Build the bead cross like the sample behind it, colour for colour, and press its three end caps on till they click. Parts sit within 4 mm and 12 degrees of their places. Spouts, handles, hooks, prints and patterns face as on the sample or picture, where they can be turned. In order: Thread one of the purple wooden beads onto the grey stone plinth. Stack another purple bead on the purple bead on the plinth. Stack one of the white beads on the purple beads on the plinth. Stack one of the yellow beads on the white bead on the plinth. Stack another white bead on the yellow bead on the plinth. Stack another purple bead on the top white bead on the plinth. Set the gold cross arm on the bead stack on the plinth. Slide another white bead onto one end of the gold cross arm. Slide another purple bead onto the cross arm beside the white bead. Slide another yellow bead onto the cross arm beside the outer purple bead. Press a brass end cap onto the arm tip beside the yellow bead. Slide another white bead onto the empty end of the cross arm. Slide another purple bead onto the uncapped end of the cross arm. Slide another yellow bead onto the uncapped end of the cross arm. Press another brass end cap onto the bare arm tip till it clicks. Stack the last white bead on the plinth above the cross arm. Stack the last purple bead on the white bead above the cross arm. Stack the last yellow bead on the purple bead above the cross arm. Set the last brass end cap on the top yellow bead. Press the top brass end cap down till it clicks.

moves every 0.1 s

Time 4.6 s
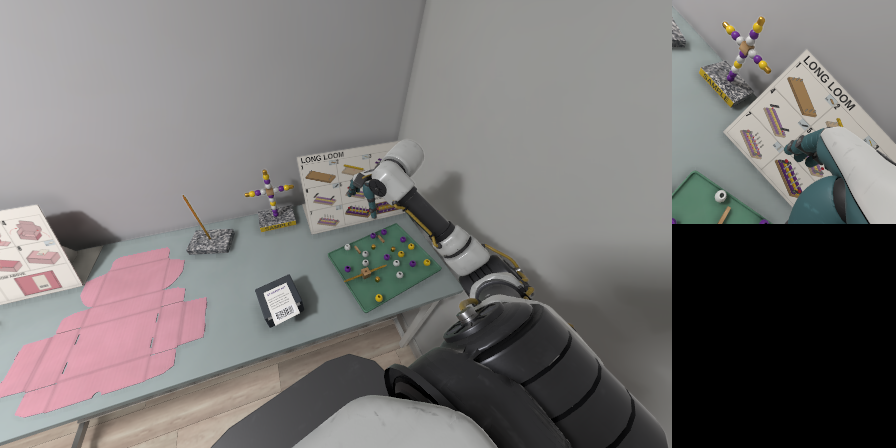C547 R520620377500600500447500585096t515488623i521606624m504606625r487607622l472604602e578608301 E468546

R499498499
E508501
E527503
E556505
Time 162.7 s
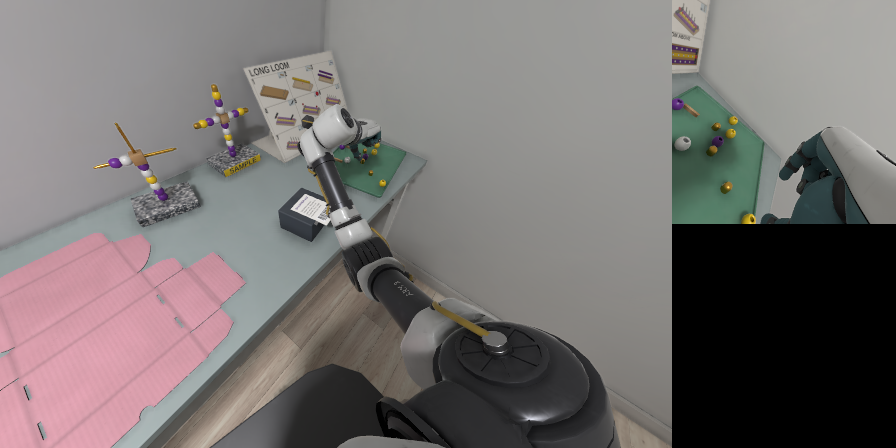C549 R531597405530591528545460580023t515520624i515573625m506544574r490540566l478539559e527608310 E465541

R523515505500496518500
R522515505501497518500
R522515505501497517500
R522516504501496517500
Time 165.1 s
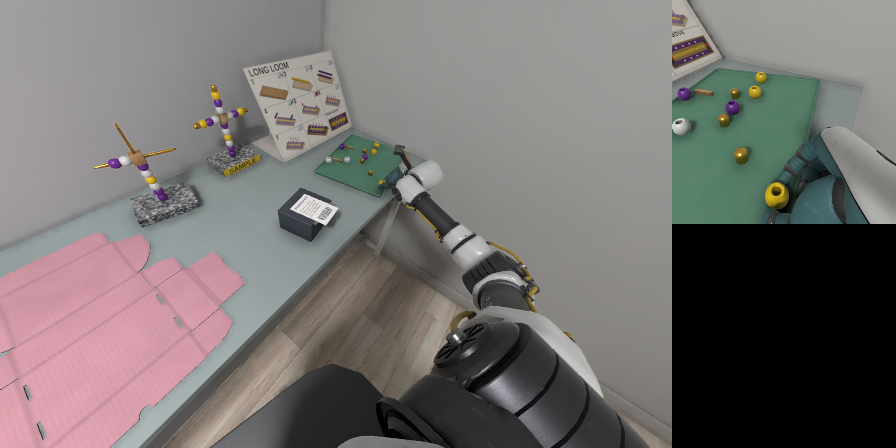C549 R555632413448580529548500587014t515526625i515567626m506544574r490540566l478539559e588599297 E465541

Rt500509498i501491498m500500499r500500499l501500500
Rt501520494i503481494m500500497r500500497l501500498
Rt502525491i504476491
R499496498t501515496i502486496m500500497r500500497l501500497
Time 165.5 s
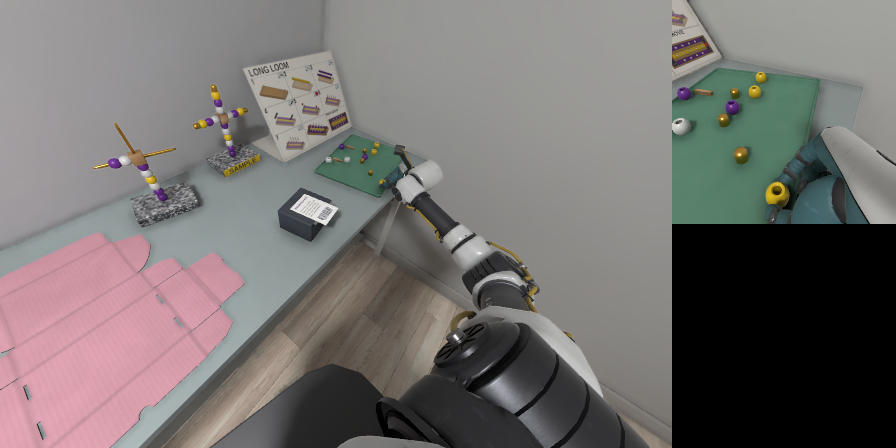C549 R555632412448580529548500587008t515530624i515563625m507544572r490540563l479539557e588599297 E465541

R499487498t501512496i502488496m500500497r500500497
R500477498500500498500t501512497m500500497l501500498
R499470496500501494500t501510497i502490497m500500497r500500497l500500498
R496467493500502489500t501509498i501492498m500500497l500500498
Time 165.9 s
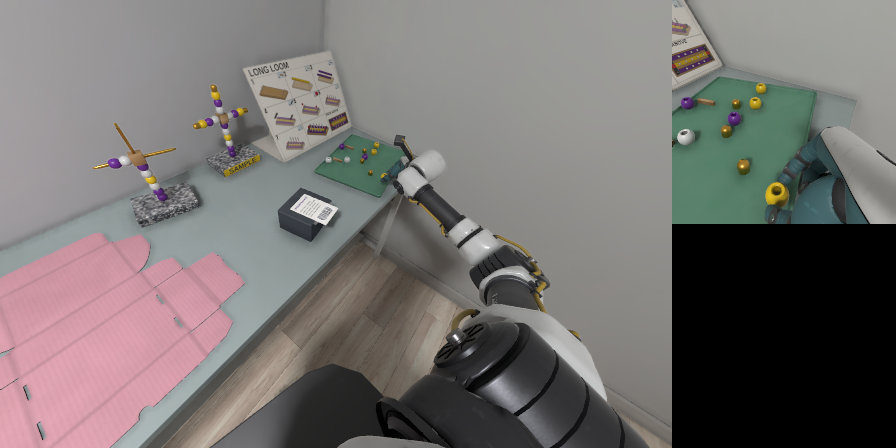C549 R555625412452582529549498587009t515530624i516563625m507544569r490540561l479540555e590595298 E465541

R494467491501503485500t501508498i501493498m500500497r500501497l500500498
R494469490501503482500m500500497r500501497l500501498
R494472490500503482500t501507498i501493498m500500497l500501498
R494472489501503483500t501506499i501494499r500501498
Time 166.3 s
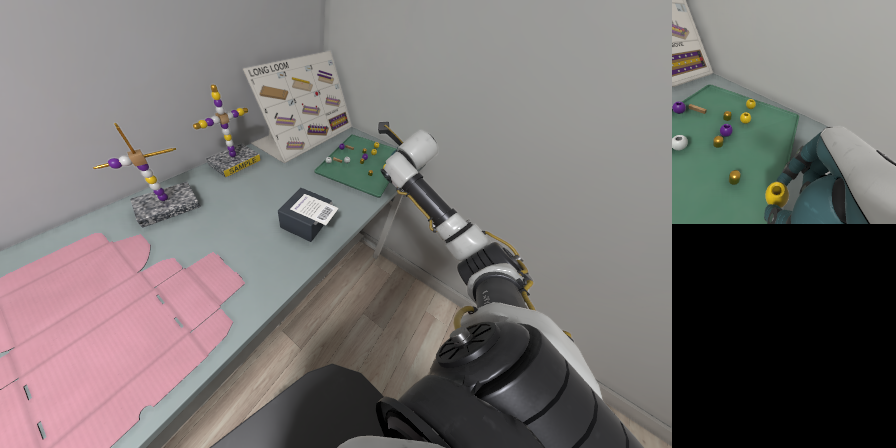C549 R554611408478592532551483584009t516529624i515563625m507544564r490541557l478540552e586597301 E465541

R493472488501503483500m500501498l500501499
R493472488501503482500t500507498i501493498r500501499
R493473488500503482500t500507499r499502499
R493474487500504482500t500505499i500495499m500500501r499501500
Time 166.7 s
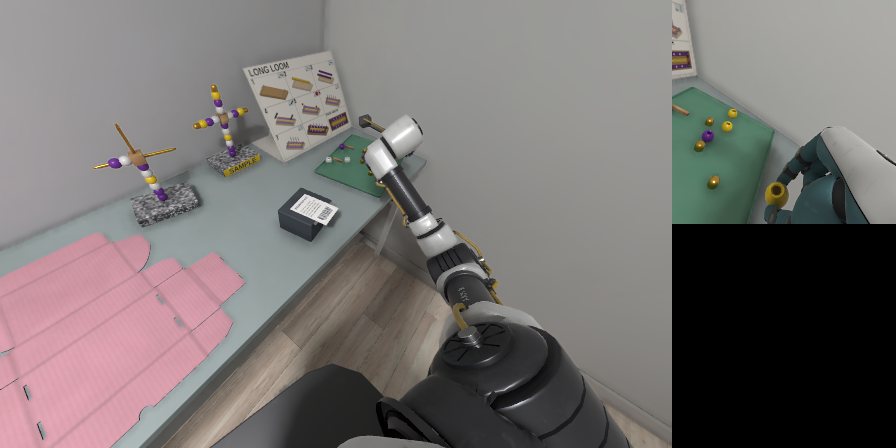C549 R552600403504594533548469582010t515529624i515563625m507545563r490542556l478541551e572604305 E465541

R493474487501504482500t500504499i500496499m500500502r500500502l501500501
R493474487501503483500m500499503l501499502
R493475488501503484500t500503499i500497499m500499503r500500503
R494477489501503484500t500502500m500499503r500500503l500499502
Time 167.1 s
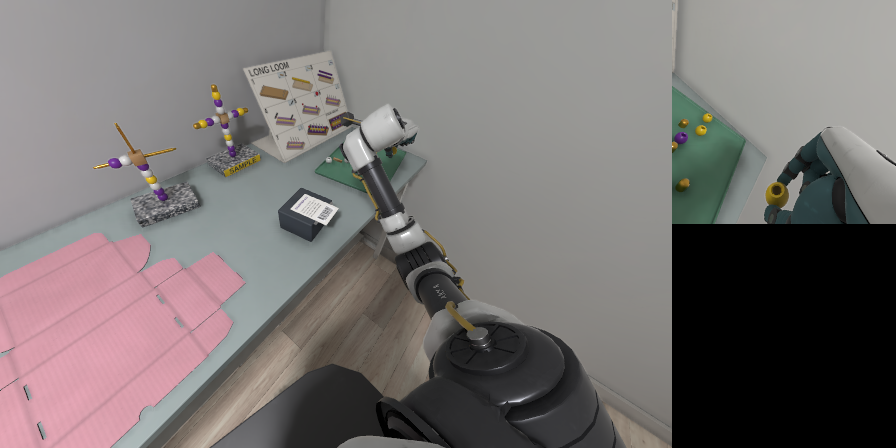C549 R550589398529590534543456579010t515529624i515564625m507544566r490542559l479540553e556608308 E465541

R495483491500502488500t500503499m499500503l500499502
R497488494500502492500t501506499i501494499m499500501l500500501
R498493496r500500499
R499496498t500507498i501493498m500501498r500500498l500501499
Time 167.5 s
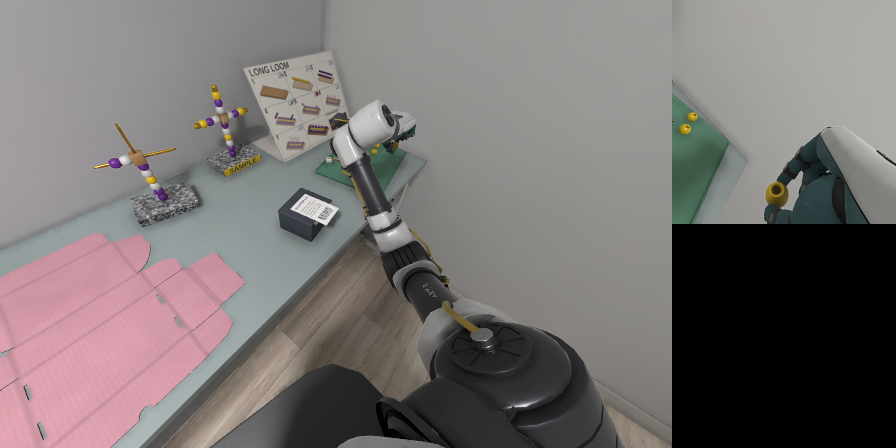C549 R549585396538586533540452578009t516529624i515564625m506543567r490542560l478540554e549609309 E465541

Rt500505499i501494498l500501498
Rt500504499i500495499l501500499
Ri500496499m500500501l501500500
Rt501506499i501494499
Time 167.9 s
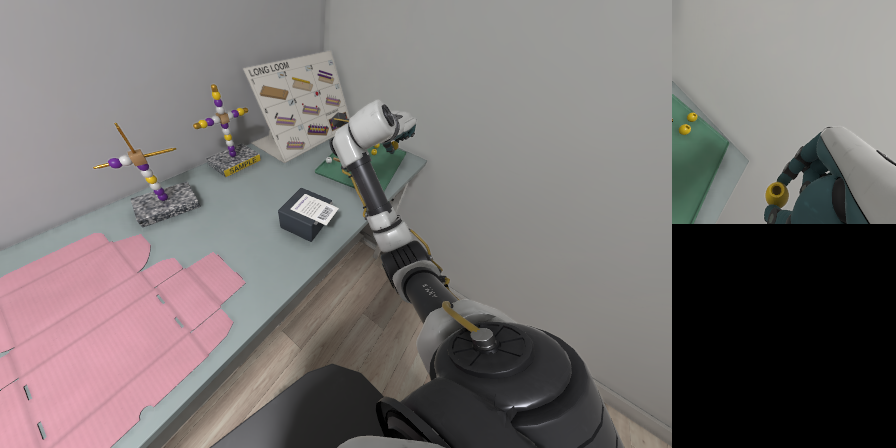C549 R549585396538586533540452578010t515529624i515564625m506544566r490542559l479541553e549609309 E465541

Rt501505499i501495499
R500498500t500504499i500496499r500500501
Rt500502499i500497499m500500501l500500501
Rt500502500m500500502r500499502l500499502
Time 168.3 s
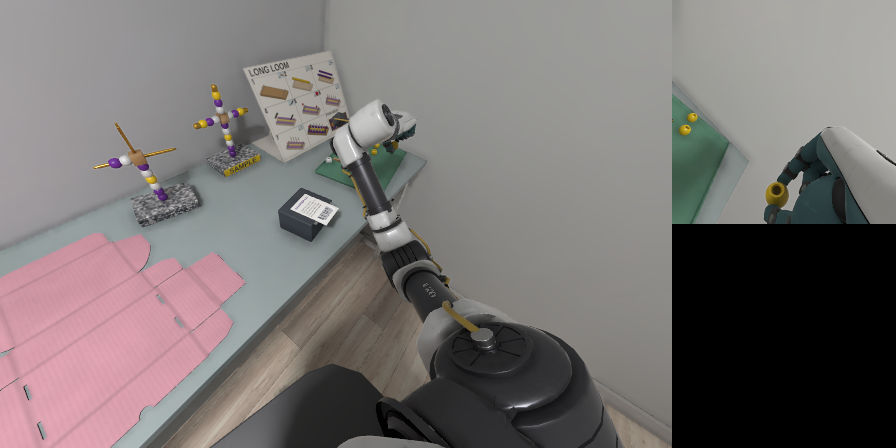C549 R550585397538586533540452578010t516529624i515564625m506544567r490542559l479541554e548609309 E465541

Rt500501500i500498500m500500503r500499502
Rt500505499i501495499
Rt500506499i501494499m500500499r499500500 B500500503
Rt500505499i501495499l500501499 B500502510
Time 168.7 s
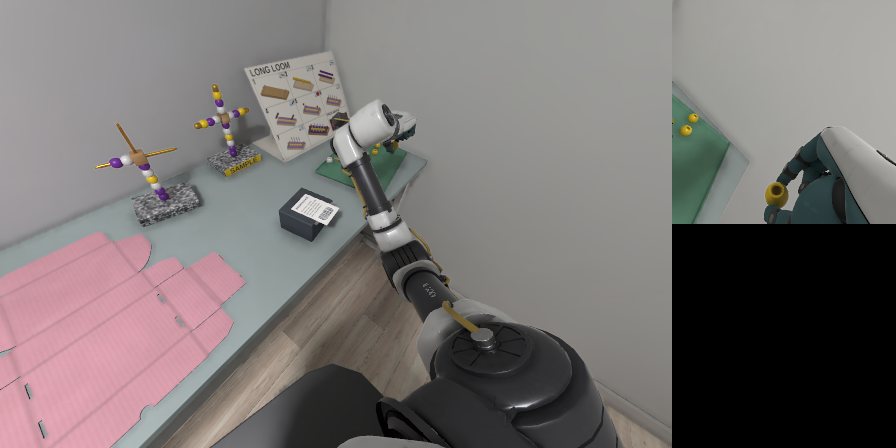C549 R549585397538586533540452578010t515529624i515563625m506544569r490541561l478540555e549609309 E465541

R499498498500500499500t500503499i500496499m500500499 B500503522
R498498498i500497499m500500501l501500500 B500505534
Rt500502499i500498499m500500502r500500501l501499501 B501507545
Rt500502500m500500502r500500502l501499502 B501508553
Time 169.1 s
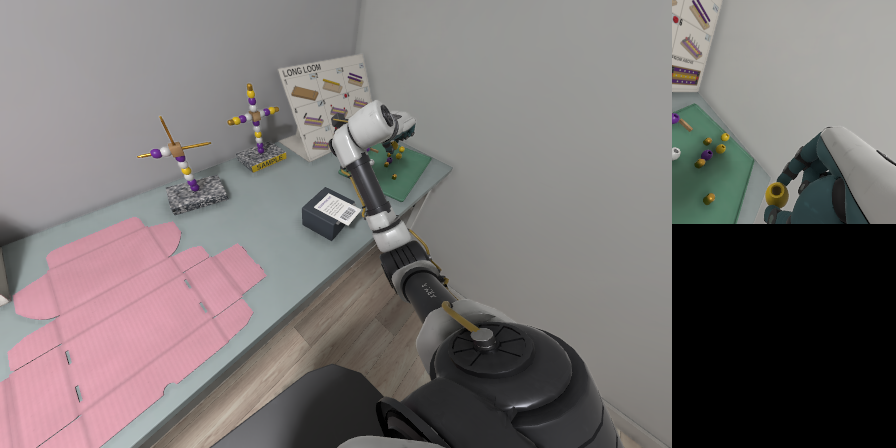C549 R549586397539586533540452578010t515528624i515564625m506544569r490541561l479540555e550609309 E464541

Rt500503500m500500502 B500509562
Rt501507499i501494499m500500501 B500510569
Rt501509498i501492498m500500498r500501498l500501498 B500510573
Rt501507498i501493498m500500497 B500511577
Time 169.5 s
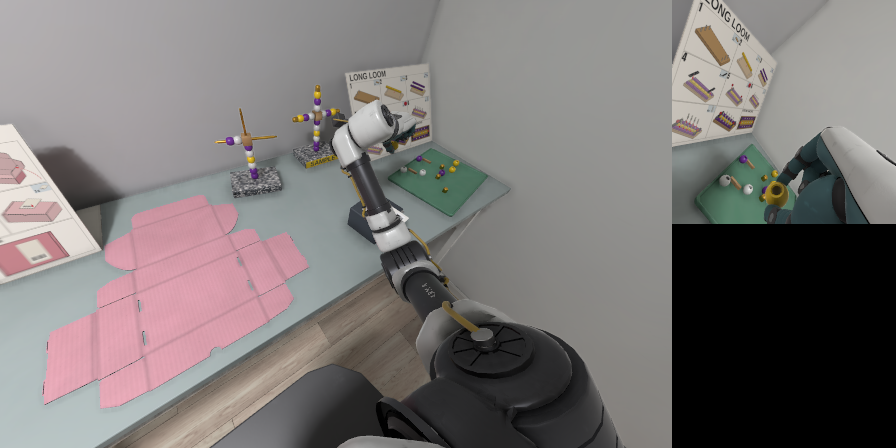C549 R549585397539586533540452578009t516529624i515564625m507544570r490541562l479540556e548609309 E465541

Rt500504499i500495499m500500497r500500497 B500511578
Rt500503499i500496499m500500499r500500499 B501511577
Ri500497500m500500501l501500500 B501511575
Rt500502500i500498500m500500502r500500502l501499501 B500511571
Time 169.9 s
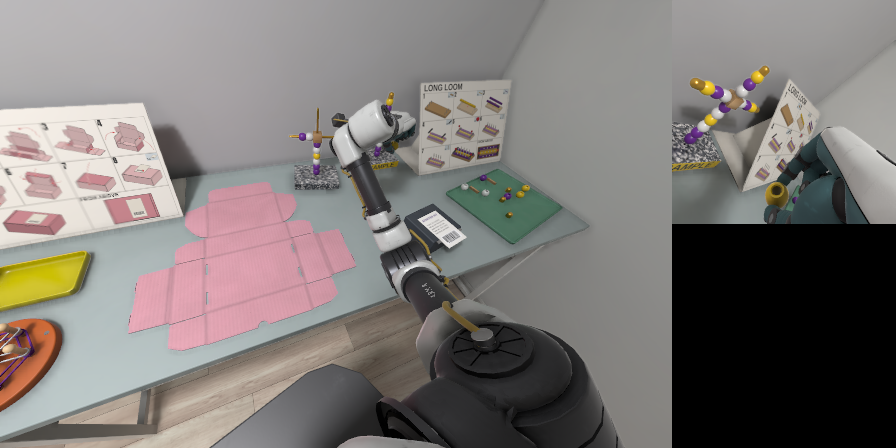C549 R549586397539586533540452578010t516529624i515564626m507544568r490541560l479540555e551609308 E465541

Rm500500502l501499502 B500510565
Rm500500502r500499502 B500508557
Rm500500502r500499502l500500502 B500507550
Rt500502499m500500502 B501505539
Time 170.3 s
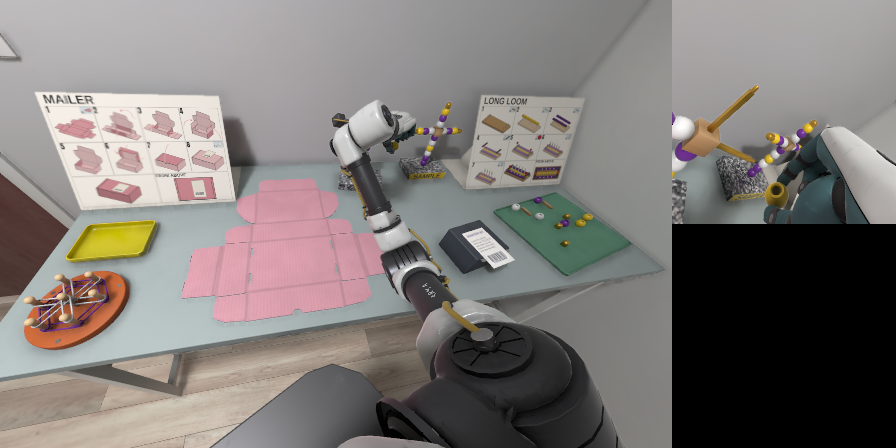C549 R550586397539586533540452578010t515528625i515564626m507544570r490540563l479539557e550609309 E465541

Ri500498499m499500502r500500502 B501504528
Rl500500501 B500502517
hold
Rm500500501
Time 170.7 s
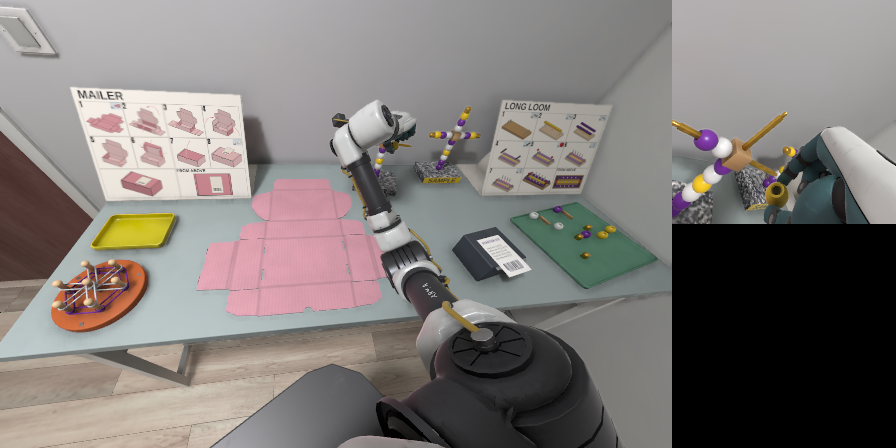C549 R550585397539586533540452578010t515528624i515564625m506544572r490540564l478539558e549609309 E465541

Rt500504499i501496499
Rt500506499i501494499m500500498r500500498l501500498
Rt500507499i501493499m500500497r500500497
Ri501493498m500500497l501501498
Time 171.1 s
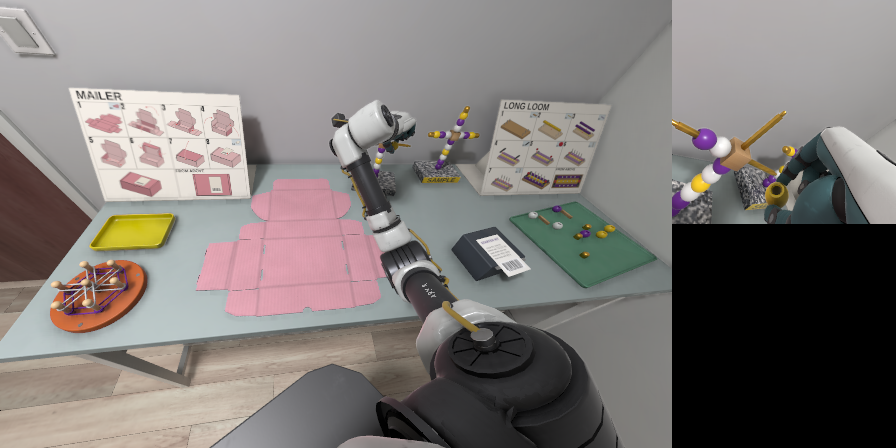C549 R549586397539586533540452578009t515529624i515563626m506544570r490540562l479540556e548609309 E465541

Rt500505499i500495498m500500497r500500497l500500498
Rt500504499i500496499r500501498l500501498
Rt500503499i500498499m500500499r500501499l500500499
Ri500498500m500500501r500500501l500500501
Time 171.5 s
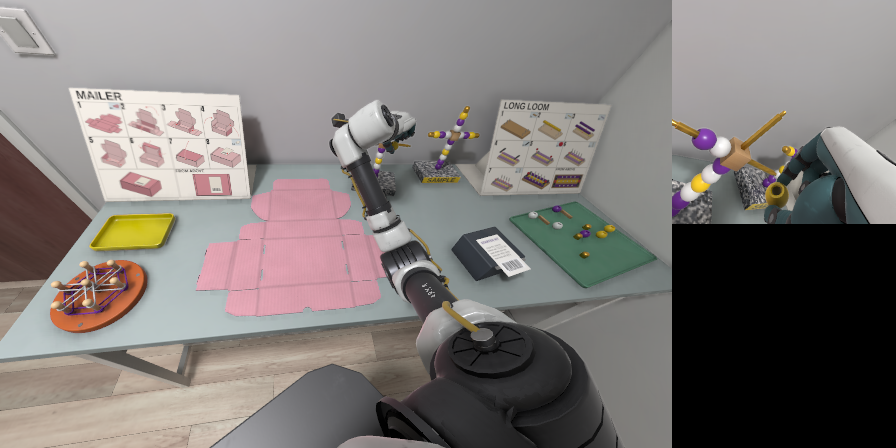C549 R549586397539586533540452578010t515529624i515564625m506544568r490541560l478540555e548609309 E465541

R498498500500500499500t500502500m500500502r500500502
R492499503500501496500m500500502r500500502l501499502
R484500506500501492500m500500502r500500502
R475501510500501487500i500498499m500500502
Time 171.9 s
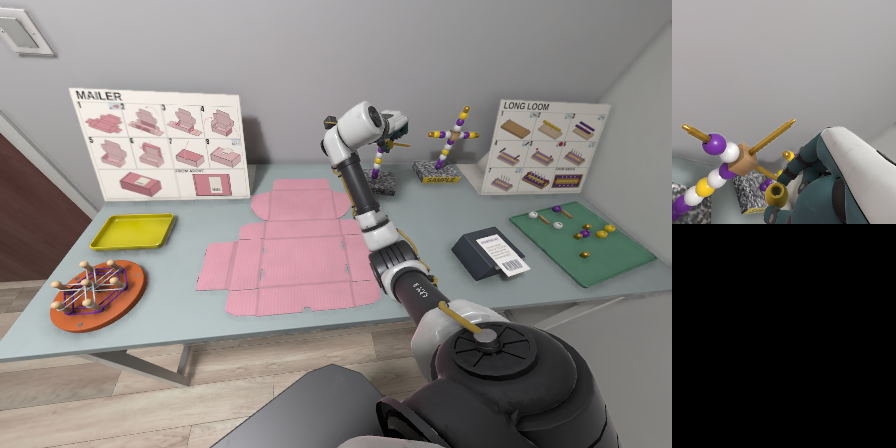C549 R546586399544584532538450578010t515528625i515564626m506544570r490541563l479539556e541610310 E465541

R470502514501502484500l500500501
R467502515501502483500t500502499r500500501l500500501
R466502515500502482500m500500501
R467502516500502482500r500500501l500500501
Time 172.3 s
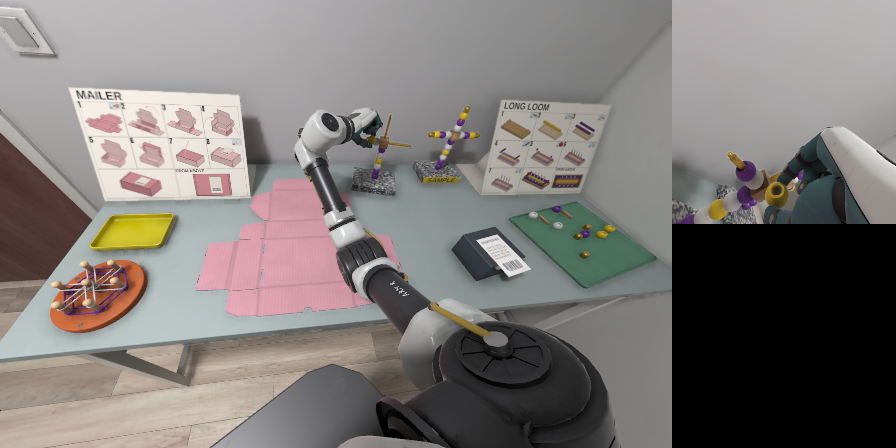C549 R532587406567568530525441577010t515528624i515564625m506543572r490541564l479539558e524608309 E465541

R467503516501502482500t500503500i500497500
R469503515501502483500t501506499i501494499m500500499r500500499l500500499
R473502513500501485500t501507498i501493498m500500497r500500497l501500497
R479501509500501489500t501505499i501495499
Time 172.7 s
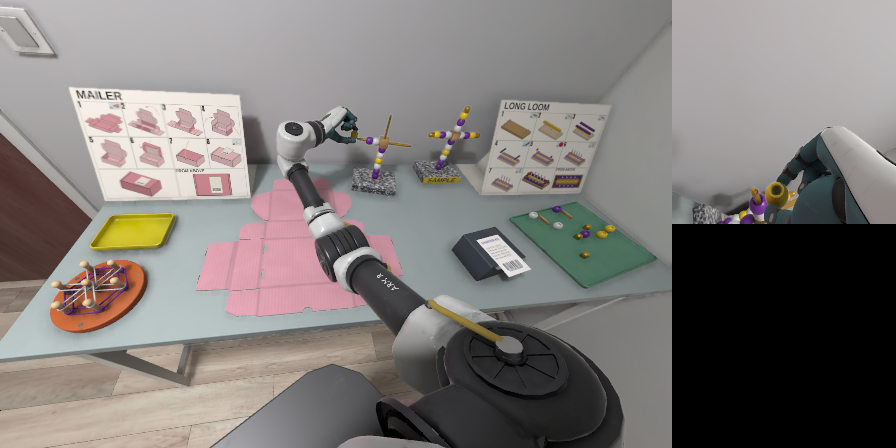C549 R520588413582549528512437576009t515529624i515563625m507543570r490541562l479539556e512601311 E465541

R486500505501500493500t500504499i500496499m500500497r500500497l500501498
R494499502t500503500i500497500m500500499r500501499
R499498499500500499500i500498499r500501500l500500501
R501497498500500500500t500502499m500500502r500500502
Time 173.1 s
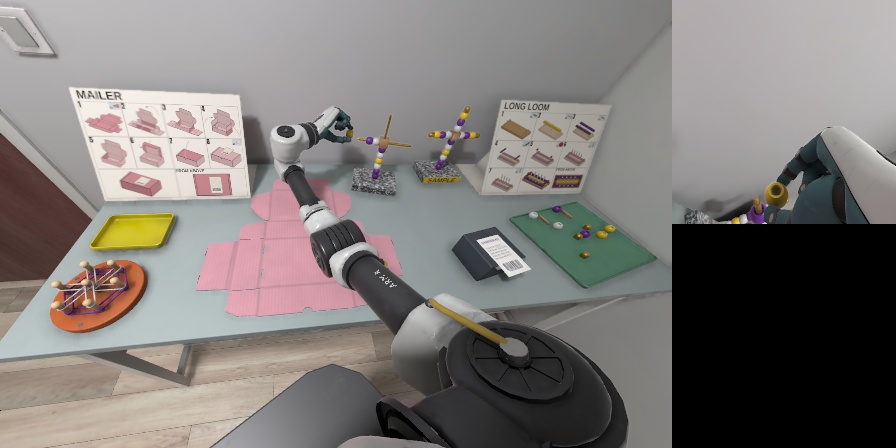C549 R517588414585545528509436576010t515529625i515564625m507544569r490541561l479540555e510598312 E465541

Rt500502499i500498499
R501500500m500500503r500499502l500500502
R503505504t500503500i500497500
R506509507t500507499i501493499m499500500r499500500l501500500
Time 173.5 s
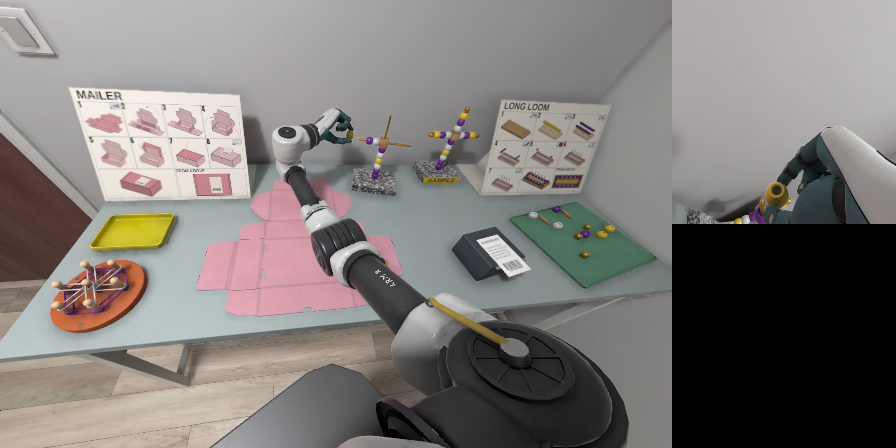C549 R518590416584545528509436576010t515528624i515564626m507543571r490540563l478540557e510597312 E465541

R509509507m500500497r500501498l501501498
R510507504t500506499i501494499r500500497
R510503500t500504499i500496499r500501498l500500498
R511499498t500503499i500497499
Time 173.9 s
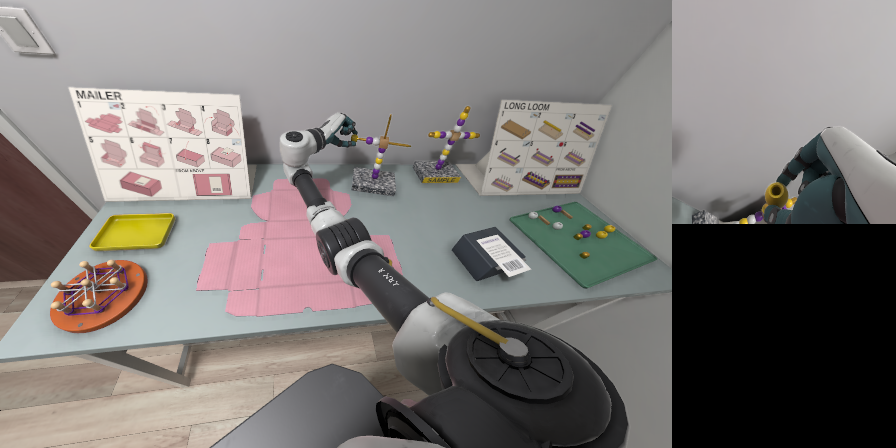C549 R522594418584546528509436576009t515529625i515563626m507543569r490541561l479540555e513598313 E465541

R512497497m500500501r500500501l500500501
R512497496i500498499
R512498496t500503500m500500502r500500502l500500502
R511498497t500502500m500500502r500500502
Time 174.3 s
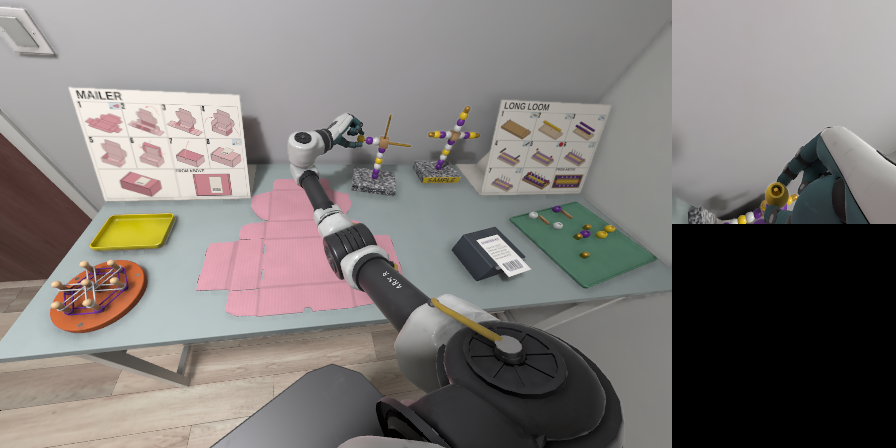C549 R528593417584546528509436576010t515528625i515564625m507543570r490541562l479540557e516601312 E465541

R507498498
Ri500498500m499500502l500499501
Rr500500501
hold
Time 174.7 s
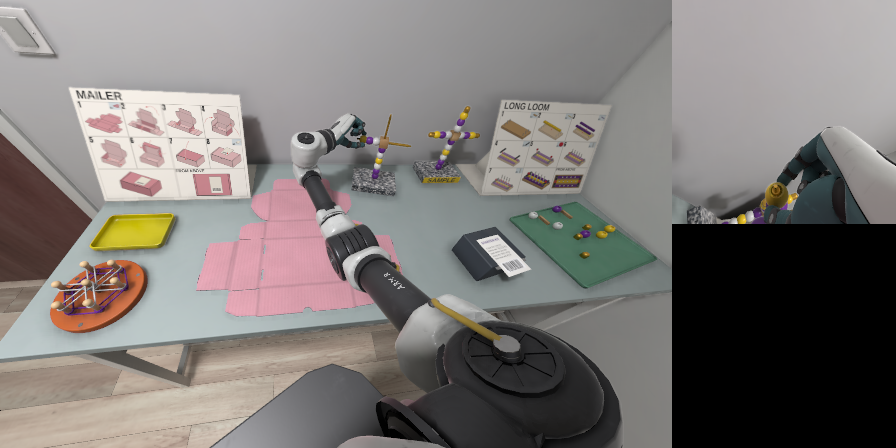C549 R529593417584546528509436576010t515528625i515564626m506543572r490541564l478539558e518602312 E465541

Rl501500501
Rm500500501r500500501
hold
R500498498
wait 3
Rt500501500i500499500
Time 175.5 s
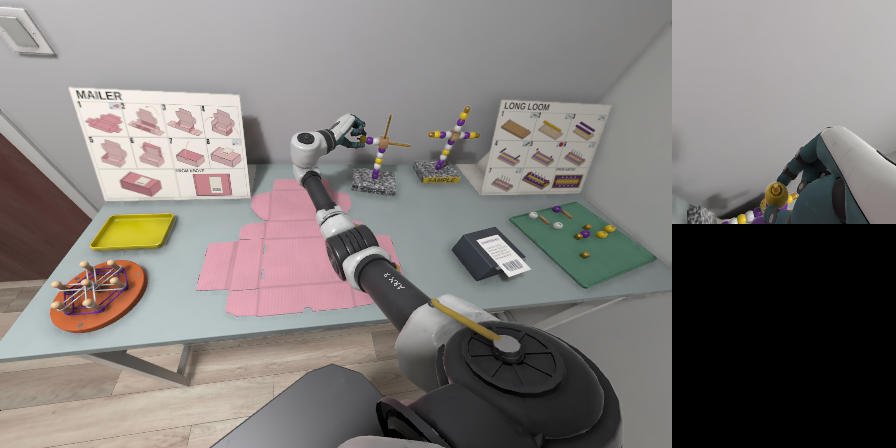C549 R529594417584546528509436576010t515528625i515564626m506543573r490541565l479539559e518602312 E465541

hold
Rt500498500i500501500
Rt500496500i500504500
Rt500493500i500508500
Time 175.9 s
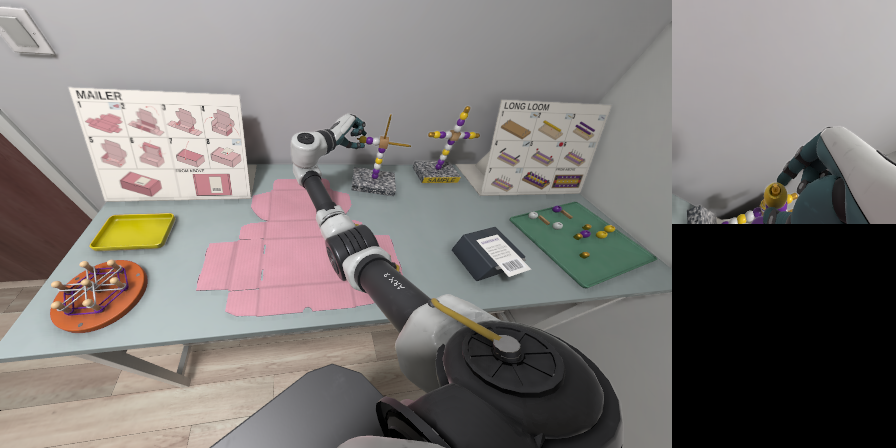C549 R529594417584546528509436576013t515526625i515565626m506543573r490541565l479539559e518602312 E465541

Rt500495500i500506500m500500501r500500501
Rt500498499l500500501
hold
hold
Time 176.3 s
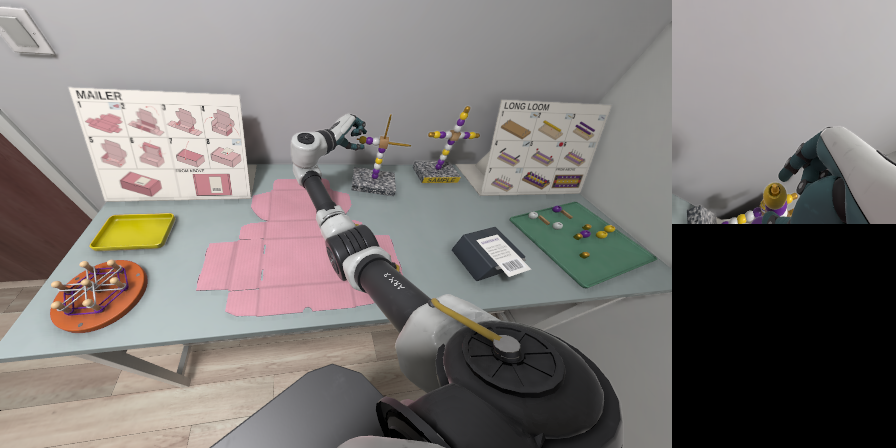C549 R529594417584546528509436576020t515522624i515571626m506543574r490541566l479539559e518602312 E465541

hold
R499495496r500499500
R496489491
R492484486500500501500
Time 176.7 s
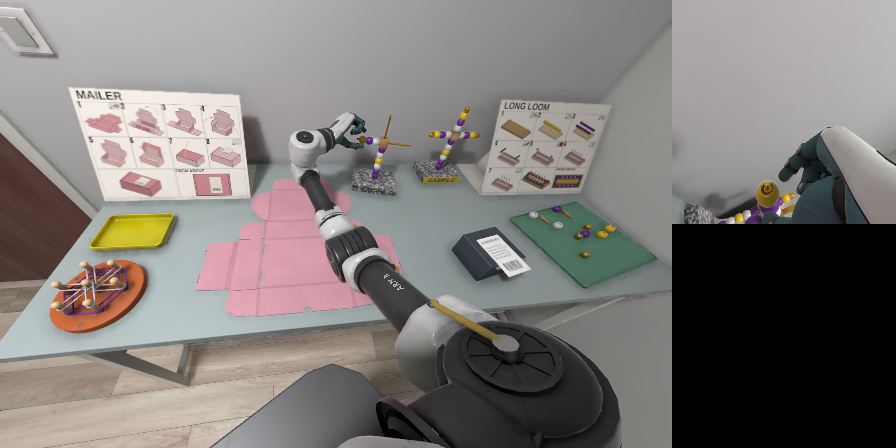C549 R528591415584546528509436576020t515523624i515571626m506543574r490540566l479539559e517602311 E465541

R488481483502501504500
R487482482503503508500
R487487482505504512500
R487491483506504514500
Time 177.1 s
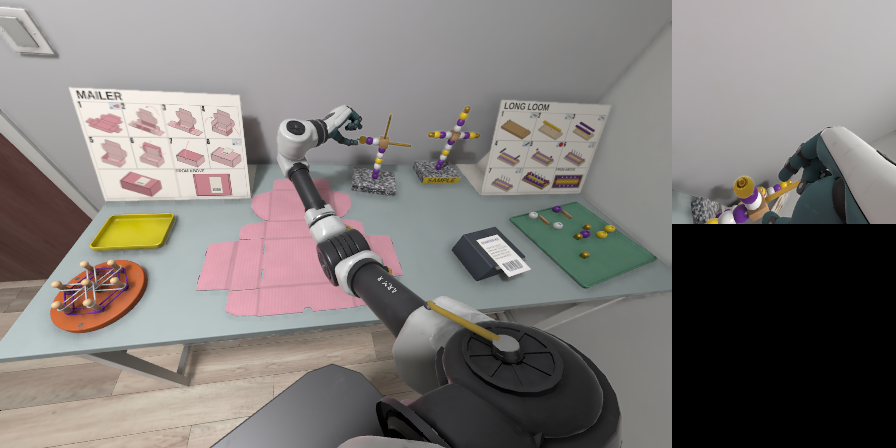C549 R522586408578555528521434572020t515523624i515571626m506543574r490540566l479539559e513603310 E465541

R487494483506505516500
R487495483505505516500
R487496483505505515500
R489496485504504514500
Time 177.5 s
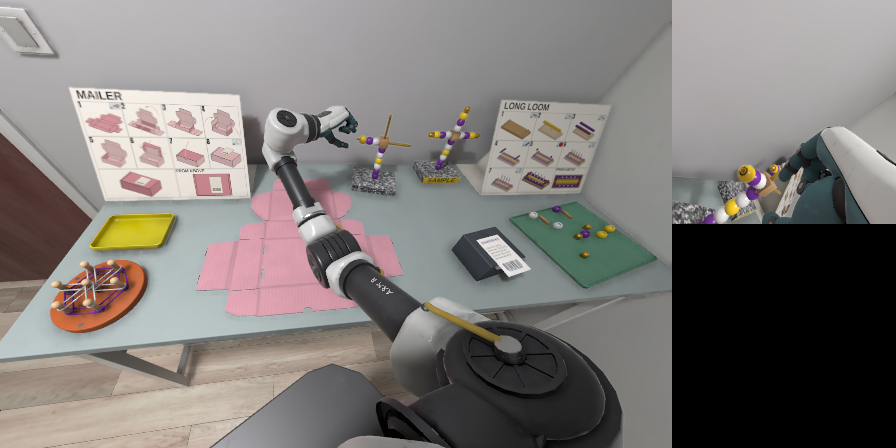C549 R516585401566570528541436564020t515523624i515571626m506543574r490540566l479539559e508602308 E465541

R492497489503503510500
R494497492502503507500
hold
hold
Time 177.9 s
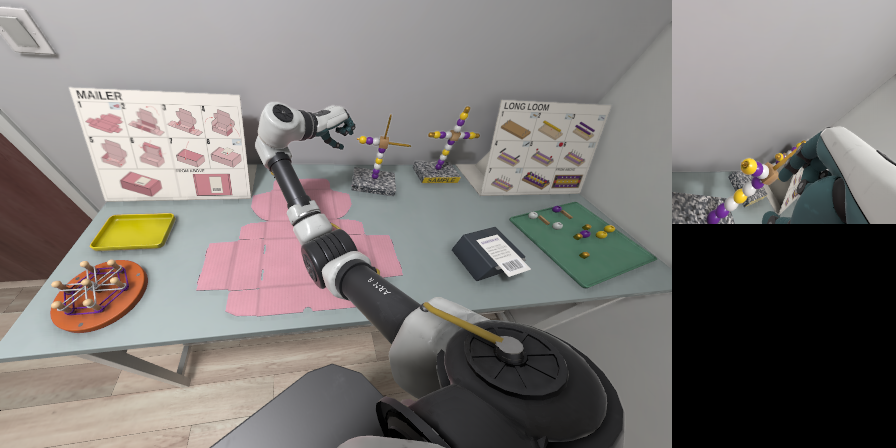C549 R514585399560575528549438562020t515523624i515571626m506543574r490540566l479539559e506601308 E465541

hold
hold
B500499498
R500498498 B497497490
B493492477
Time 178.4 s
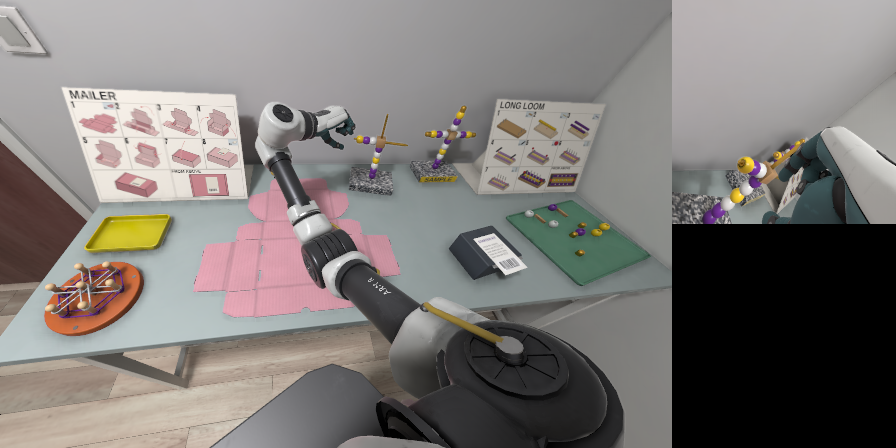C549 R514585399560575527549438562020t515523624i515571626m506543574r490540566l479539559e506601307 E465541

B488487462
B484482449
B480479438
B478476431
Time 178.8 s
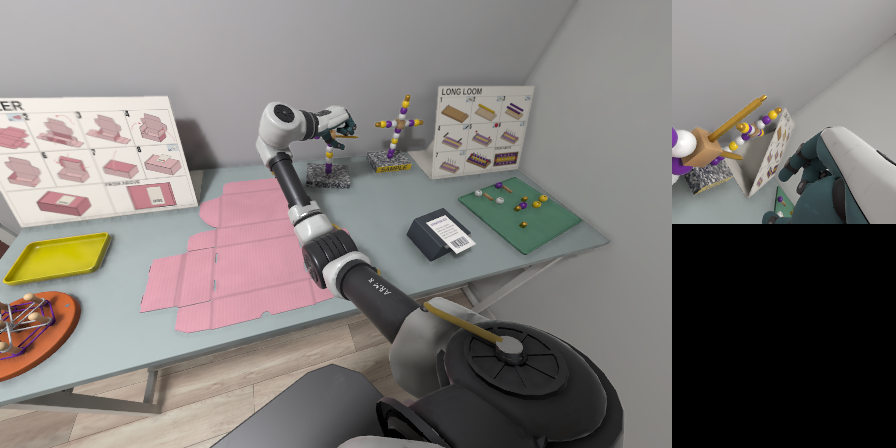C549 R515585398560575527549438562020t515523624i515571626m506543574r490540566l479539559e502601307 E465541

B477476429
B477476428
B478477431
B479478436
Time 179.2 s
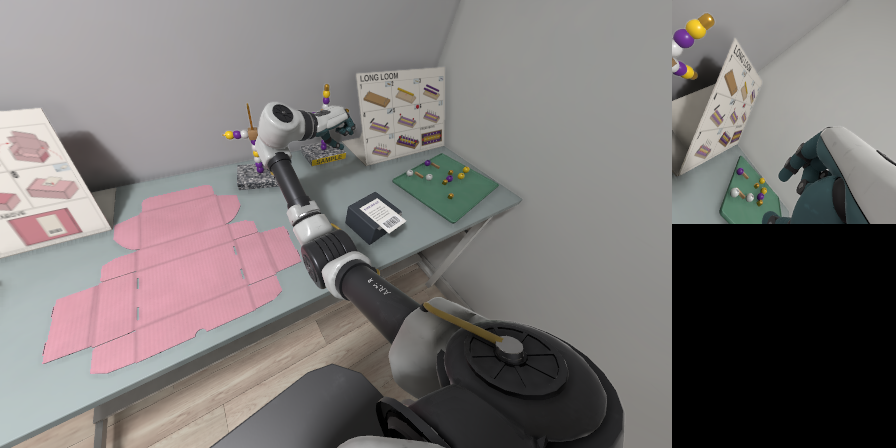C549 R514585398560575528549438562020t515523624i515571626m506543574r490540566l479539559e502601307 E465541

B482481445
B486485456
B491490470
B496496486
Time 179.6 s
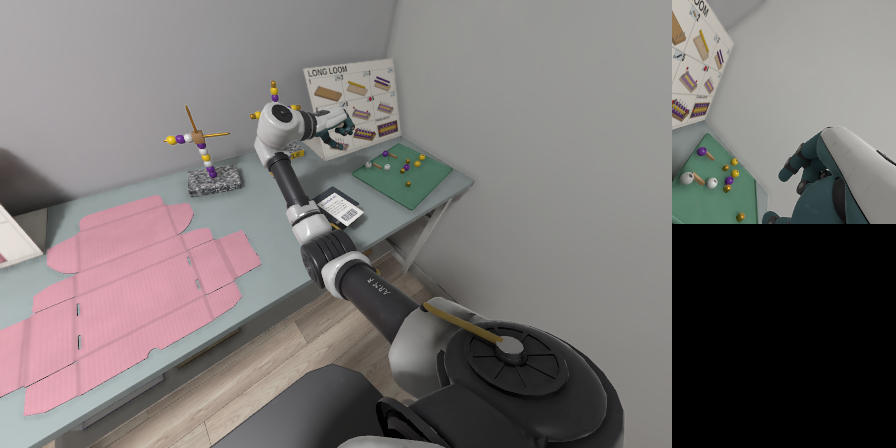C549 R513585399560575528549438562020t515523624i515571626m506543574r490540566l479539559e504601308 E464541

hold
hold
hold
hold
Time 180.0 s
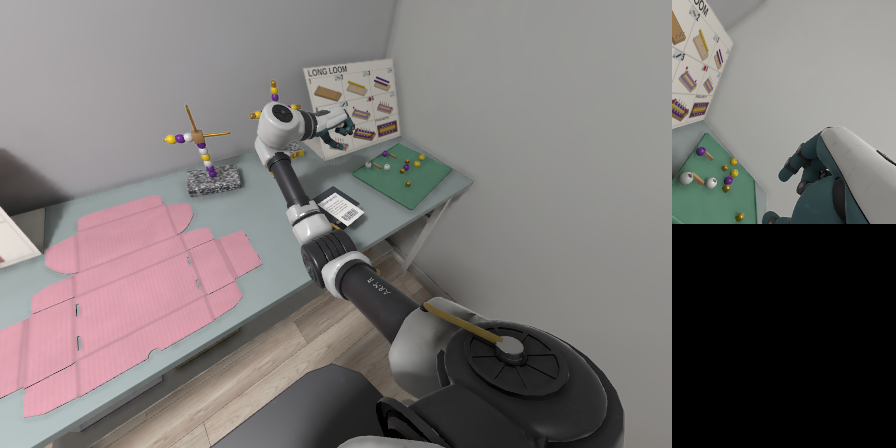C549 R514585399560575528549438562020t515523624i515571626m506543574r490540566l479539559e506601307 E465541

hold
hold
hold
R508502500501502503500
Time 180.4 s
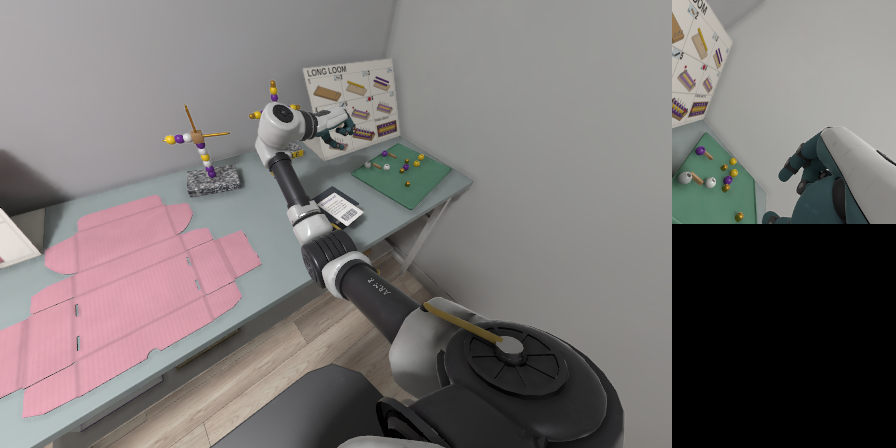C549 R514585399560575528549438562020t515523624i515571626m506543574r490540566l479539559e506601308 E465541

R518507503503504507500
R529511506505506510500
R536514507506508513500
R540515507506509514500
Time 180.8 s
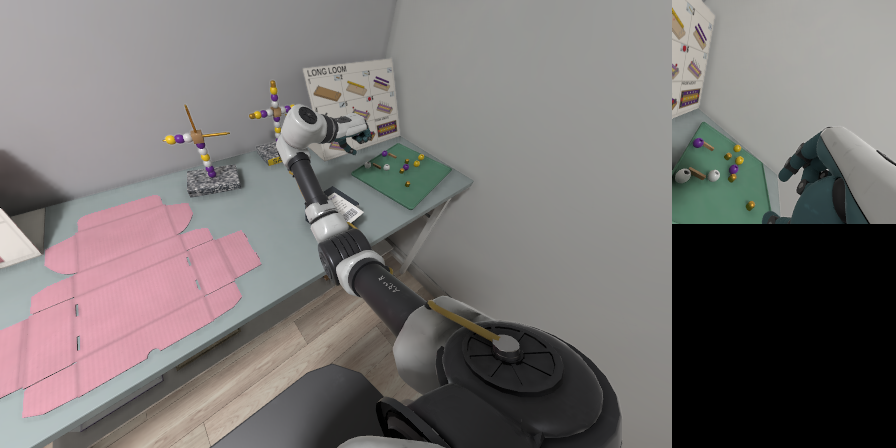C549 R527592402549582528565444551020t515523624i515571626m506543574r490540566l479539559e514603310 E465541

R541515507507509515500
R541515508507509515500
R541516508506510515500
R541517507506510515500
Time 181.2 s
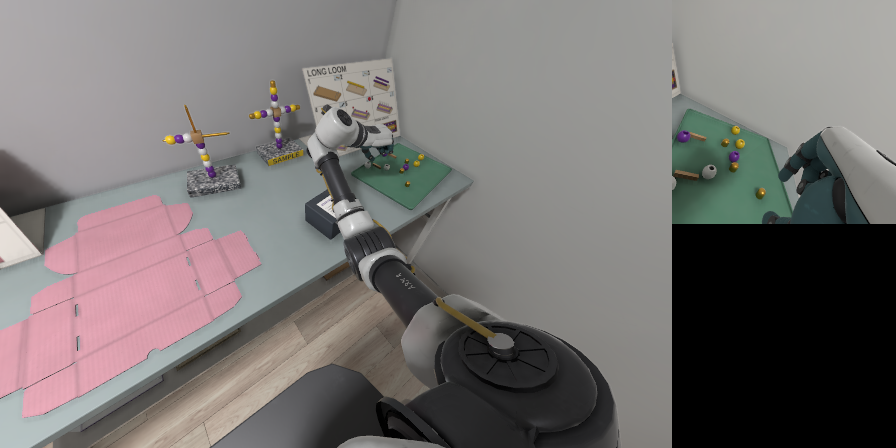C549 R544600406534589530583457536020t515523624i515571626m506543574r490540566l479539559e527604313 E465541

R541518508507509515500
R541518508507509515500
R540520507507509515500
R539521506507509515500
